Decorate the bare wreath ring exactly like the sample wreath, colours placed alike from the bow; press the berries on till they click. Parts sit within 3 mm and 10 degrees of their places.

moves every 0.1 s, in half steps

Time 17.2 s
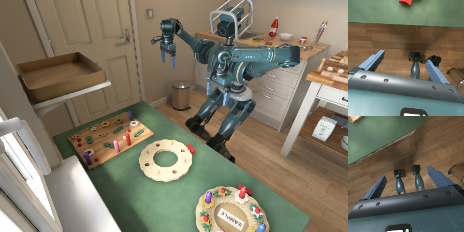C536 R490607533499600500450499586110e496566606 L551623452500600500449500586110e626572460

hold
B501500503
B504499509
B508497518
B513496528
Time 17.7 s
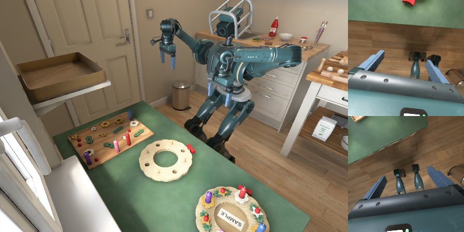C536 R490607528499600500446500584110e494566603 L554623450500600500446500584110e628572460

B517495537
B521494546
B524493554
B527493560
B530492566
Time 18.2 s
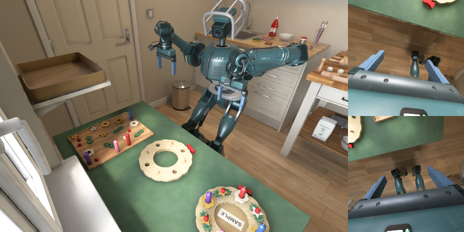C536 R489607505499600500431499572110e480566581 L567623441500600500431500572110e637572464

B532492571
B534492576
B536491579
B537491581
B537491582
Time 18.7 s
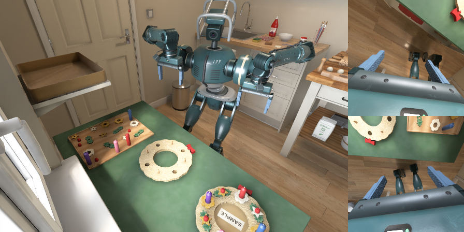C536 R497607470499600500413500549110e466566541 L590623432500600500413500549110e650572474

B536491581
B536491579
B535491577
B534492575
B531492570
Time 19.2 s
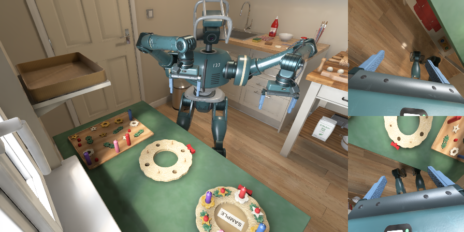C536 R514607440499600500403499522110e464566498 L615623429500600500402500522110e660572488

B529492564
B526493558
B523494551
B519495543
B515495535
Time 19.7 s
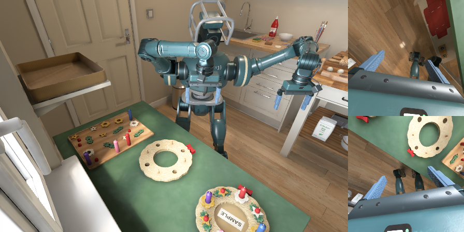C536 R531607423499600500400499503110e471566468 L631623432500600500400500502110e664572499

B511496525
B507498516
hold
hold
hold
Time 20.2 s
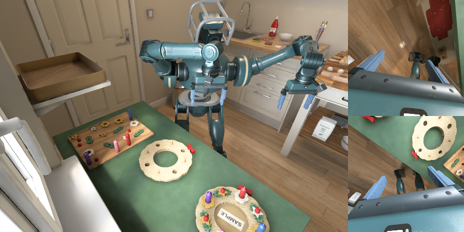C536 R534607420499600500400499499110e473566461 L634623433500600500400500498110e665572502

hold
hold
hold
Re496516489
Re494532477
Re494542473
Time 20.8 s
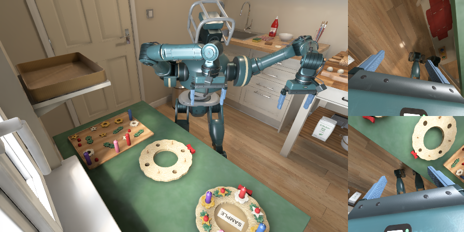C536 R534607420500600500400500499110e472570459 L634623433500600500400500498110e665572502

Re497544471
Re501544472
Re504544474
Re508546475
Re507536481
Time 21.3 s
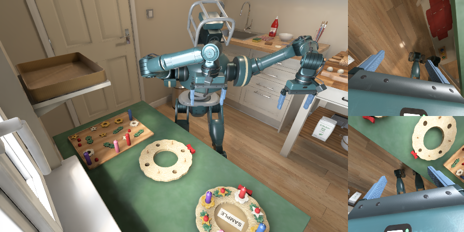C536 R534607420500600500400500499110e473582452 L634623433500600500400500498110e665572502

hold
hold
hold
R500516502500500500460e491498503
R500538502500500500460e483498505
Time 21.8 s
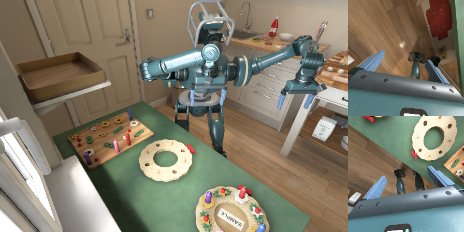C536 R534608420499600500400499499109e472584451 L634623433500600500400500498110e665572502

R493566503500502500460e468500509
R487588506500506498462e459518503
R478598513500512498500e451536500
R469596517500516500500e449542502
R458584524500518500500e444538509
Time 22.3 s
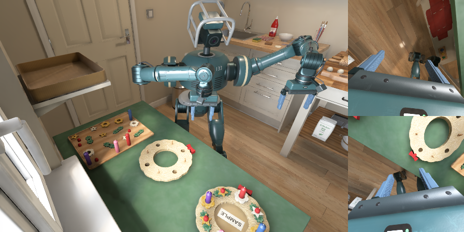C536 R529630422500600499400500507064e462589452 L634623433500600500400500498110e665572502

R447572528500518500500e436534518
R434562534502520500500e428528529
R425552539502522500500
R416540543500522500500
R409530548500522500500
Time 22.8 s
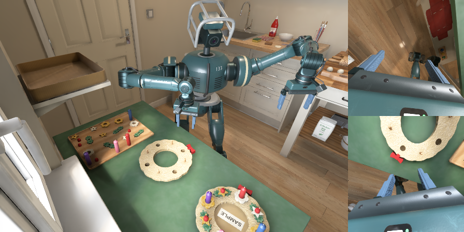C536 R511647431500600499403500526062e442597461 L634623433500600500400500498110e665572502

R407518550502522500500
R405510547502522500500
R403504549500522500500
R401502551500524502500
R401502551502524502500
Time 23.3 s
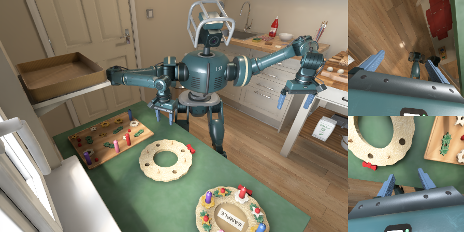C536 R485650445500600499411501546062e421604484 L634623433500600500400500498110e665572502

R401502549502522500500
R403502549502522500500
R403504549500524502500
R401504549500524502500
R401502551502522500500
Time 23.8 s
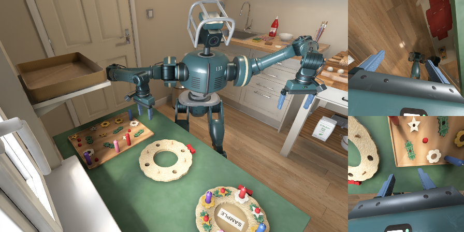C536 R458651458500600499423501564062e411613515 L634623433500600500400500498110e665572502

R403504551502522500500
R401506551502524502500e508534601
R401510549500524502500e515528594
R403514547500522502500e520508588
R405522547502520502500e523482583
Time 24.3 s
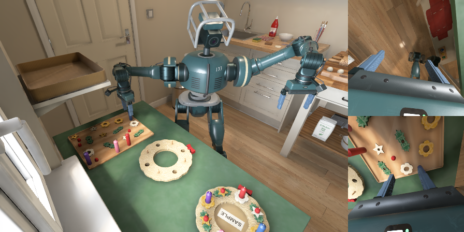C536 R432653471500600499438501579062e414619542 L634623433500600500400500498110e665572502

R409532548502516502500e526468579
R425542539500510502500e523474556
R443546527500506502500e519490535
R467542517500504500500
R487530508
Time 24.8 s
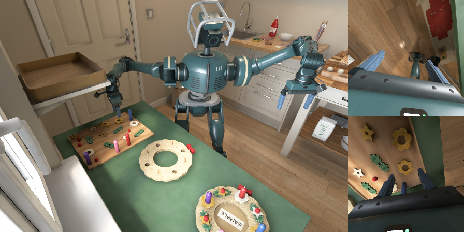C536 R415664480500600500446500584062e419615555 L634623433500600500400500498110e665572502

R498516502
hold
hold
hold
hold
R505512497
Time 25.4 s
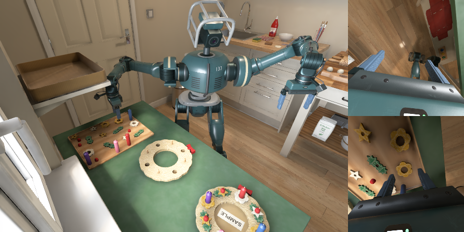C536 R414666481500600500446500584062e419615556 L634623433500600500400500498110e665572502

R507528493
R505538495
R502542498
R502534500
R502522500
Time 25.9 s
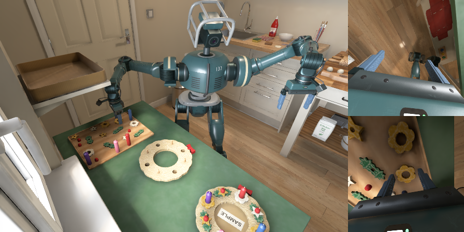C536 R415675480500600500446500584062e419614555 L634623433500600500400500498110e665572502

R500512500
hold
R500500500
hold
R500498500500500500481
hold
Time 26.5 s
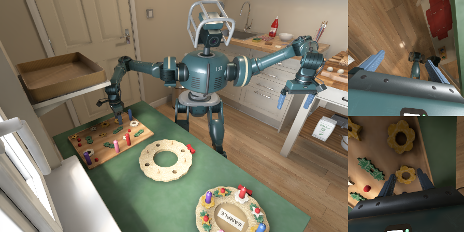C536 R415676480500600500446500584053e419614555 L634623433500600500400500498110e665572502

R500500500
hold
hold
R500500500500500500492
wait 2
R500488498e500506500
R505476495e499506496
R523470481500502500500e492504485
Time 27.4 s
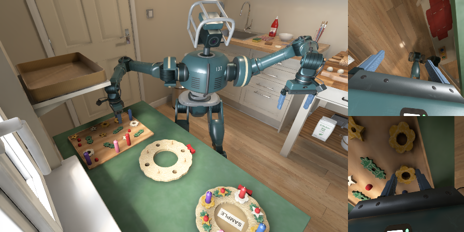C536 R416673479500600500446500584049e419615555 L634623433500600500400500498110e665572502

R542470464500506500500e484502463
R559476447500512500500
R573482437500520500500
R577486436500524500500
R580490434500524498500
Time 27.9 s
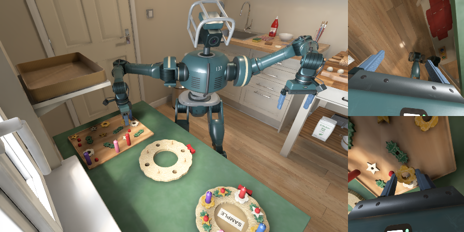C536 R432667465499600500458500591049e413614538 L634623433500600500400500498110e665572502

R578492434500526498500
R578494434500526500500
R578494434498526500500
R578496434498526500500
R578496434498526500500
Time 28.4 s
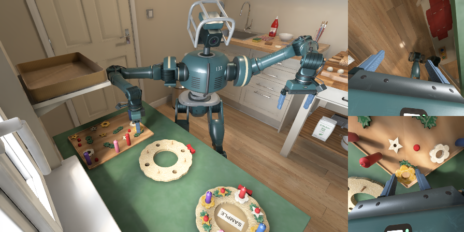C536 R453665448500600500481500598049e412614510 L634623433500600500400500498110e665572502

R578498434500526500500e523494396 Le500500500
R578498434500524500500
R575500435498524500500
R570504442498518498500
R559506451498512498500
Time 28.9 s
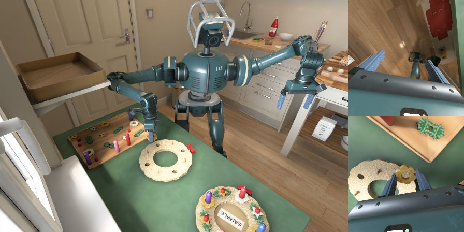C536 R473665431500600500502500600049e420613484 L634623433500600500400500498110e665572502

R538508466
R521510481500502500500
R509508493
hold
hold
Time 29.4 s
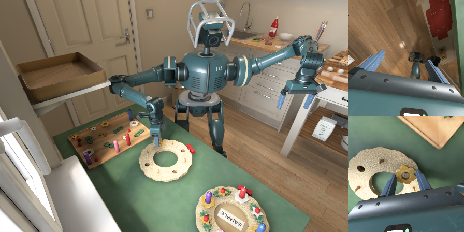C536 R479667426500600500505500600049e424614477 L634623433500600500400500498110e665572502

hold
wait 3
R498506502
R497514504
R499520504
R500520502
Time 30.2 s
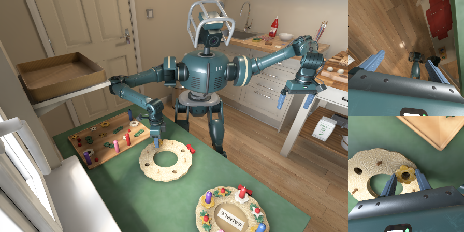C536 R479670426500600500505500600049e424615478 L634623433500600500400500498110e665572502

R500516500
R500510500
hold
hold
hold
R500500500500500500510
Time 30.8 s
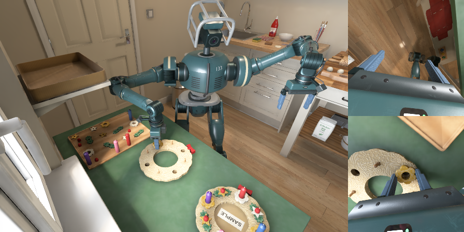C536 R479672426500600500505500600049e424616478 L634623433500600500400500498110e665572502

hold
hold
hold
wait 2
R498484500
R496468497500500500503
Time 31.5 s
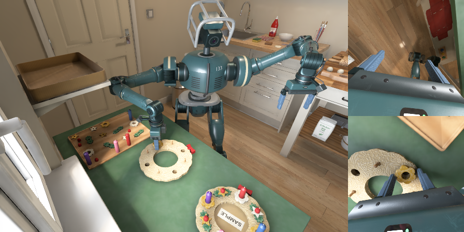C536 R479671426500600500505500600059e424615478 L634623433500600500400500498110e665572502

R481456491500500502500
R458454483499500504500
R431468475499498508500
R410486469500498512500
R400500466502496514500e494492511
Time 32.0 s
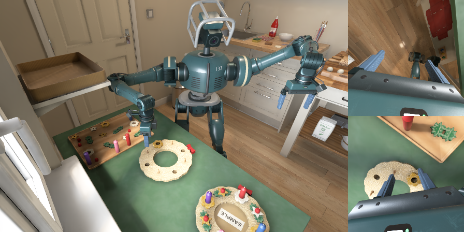C536 R465662421495600500504500600062e422613481 L634623433500600500400500498110e665572502

R396508467501496516500e494490511
R395512471499496516500e494496509
R395512475499496516500e494502509
R394512481499496518500
R393512485499496518500
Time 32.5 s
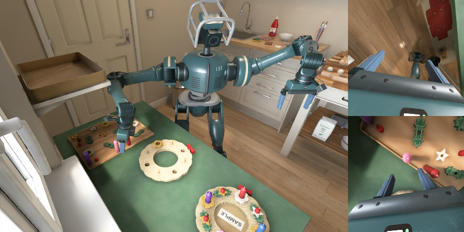C536 R437665414480598500500500600062e420612484 L634623433500600500400500498110e665572502

R392512491499496516500
R391510497499496516500
R391510501499496516500
R392510503499498516500
R406510505498498512500
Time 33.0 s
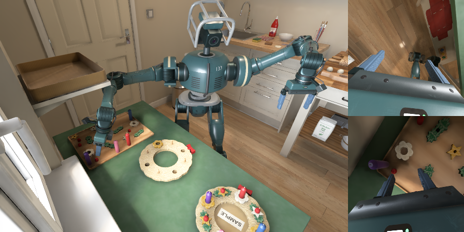C536 R408668412467594499497500600062e418613488 L634623433500600500400500498110e665572502

R420508505499498508500
R443506503
R465502500500500502500
R486500500
R496500501
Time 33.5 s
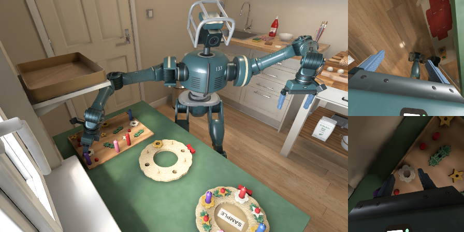C536 R394669413463593498496500600062e417614489 L634623433500600500400500498110e665572502

hold
R500500500
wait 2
R500508500
R500516500
R500522500
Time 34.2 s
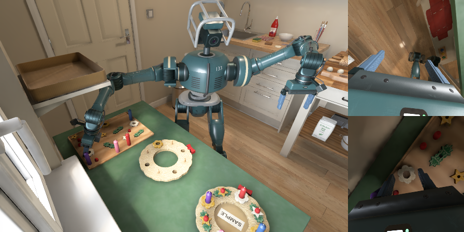C536 R394671413463593498496500600062e417615489 L634623433500600500400500498110e665572502

R502524500
R502522502500502500500
R500514500
R500506500
R500502500
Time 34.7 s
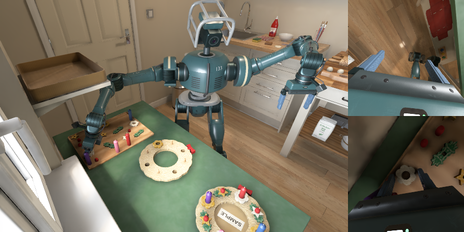C536 R394675413463593499497500600062e418616489 L634623433500600500400500498110e665572502

R500502500
hold
R500502500500500500480
hold
hold
hold
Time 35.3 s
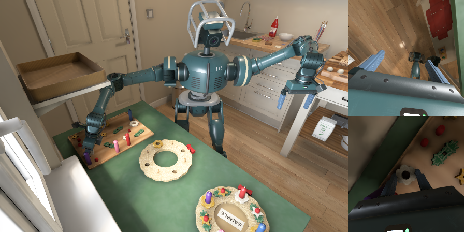C536 R394675413463593498497501600049e418616489 L634623433500600500400500498110e665572502

hold
R498500500502500500492
hold
R500500500
hold
R502498500
R506486501
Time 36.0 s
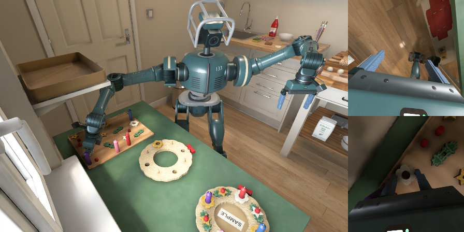C536 R394675413463593499497500600049e418616489 L634623433500600500400500498110e665572502

R514472498
R539468496
R564470490
R579482472e515488470 Le500500500
R583494453
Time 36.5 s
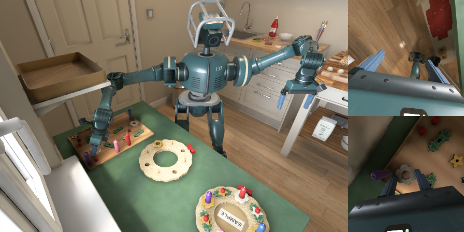C536 R407668411463593499497500600049e419614486 L634623433500600500400500498110e665572502

R582500444500502500500
R584502447
R593504464498502500500
R602504486
R607500503500502498500
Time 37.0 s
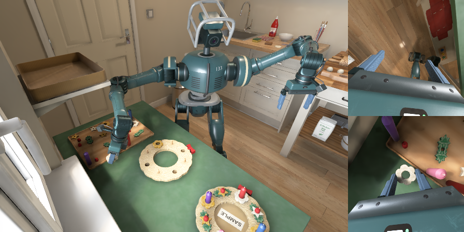C536 R431668400462593499498500600049e428614472 L634623433500600500400500498110e665572502

R608492511
R603480515500502500500
R599470514500502500500
R599474516
R602486521500502498500e536490465
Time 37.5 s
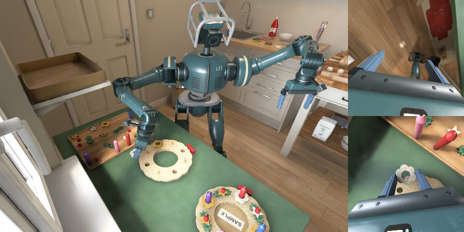C536 R459663404463593500500500600049e434612465 L634623433500600500400500498110e665572502

R604498521e540492464
R604508523500502500500e544484465
R604514523502502500500e553482462
R604514523e557480463
R603508525500502498500e561484463
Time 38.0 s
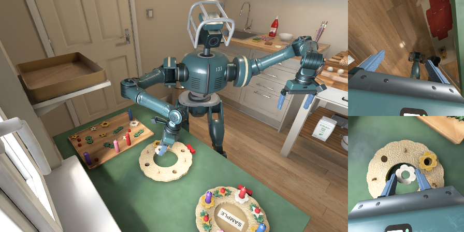C536 R487665410462593501502500600049e447608455 L634623433500600500400500498110e665572502

R601502525e562480467
R592500521500502498500e563478472
R580502519e561486475
R557506513
R533510509
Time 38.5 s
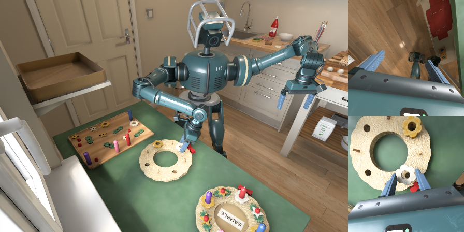C536 R509666416463593501503500600049e463604448 L634623433500600500400500498110e665572502

R514506504
hold
hold
hold
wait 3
R500508500500502500500
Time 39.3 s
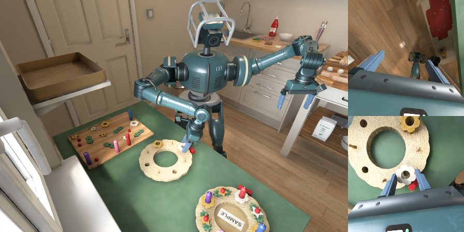C536 R511667416463593501503500600049e464605447 L634623433500600500400500498110e665572502

R498514502
R498518502
R500518502
R500514500
R500508498
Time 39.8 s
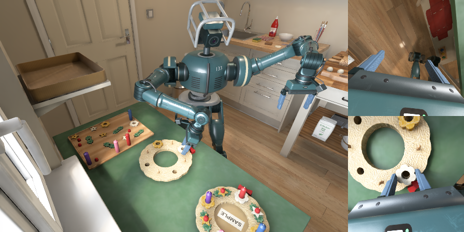C536 R511671416463593501504500600049e464607447 L634623433500600500400500498110e665572502

R500504500
hold
R500500500
hold
R500500500500502500510
hold
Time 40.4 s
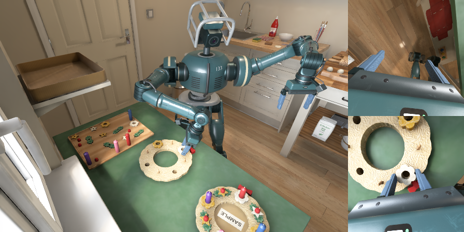C536 R511672416463593502505500600055e464607447 L634623433500600500400500498110e665572502

hold
hold
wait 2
R500484500500500500503
R493470505
R472466522500502500500
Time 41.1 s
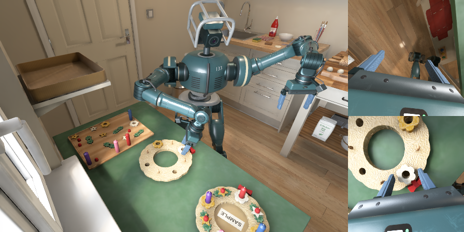C536 R510668417463593502505500600062e463606448 L634623433500600500400500498110e665572502

R449472542501506496500
R428482557499514492500
R418492566498522488500
R416500569498526486500
R416502569498526486500
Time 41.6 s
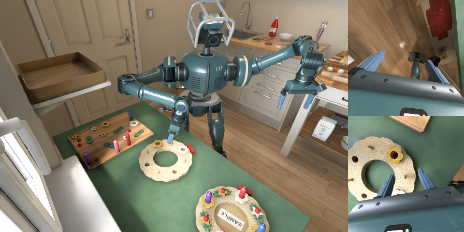C536 R492664432472596505519501598062e439605461 L634623433500600500400500498110e665572502

R416502569498526486500
R416502567496526485500
R416502567496526487500
R418502568496526487500
R416502567496526487500
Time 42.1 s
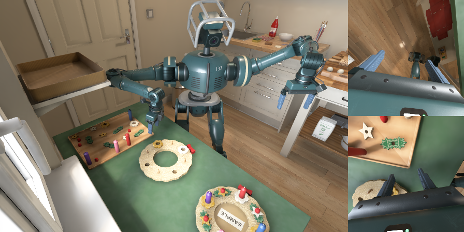C536 R469665450487599506542500591062e416610492 L634623433500600500400500498110e665572502

R414502567494526487500
R414502565492526489500
R416504566494526489500
R423508561495520491500e513534632
R433512552497514495500
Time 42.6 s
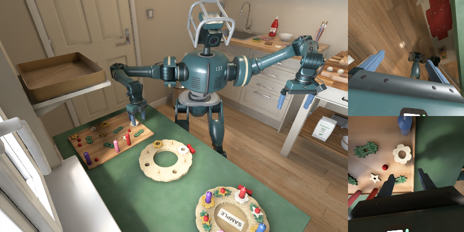C536 R447666467499600501561500579062e412618533 L634623433500600500400500498110e665572502

R454516535
R474516520
R489510506
R496504501500500500500
hold
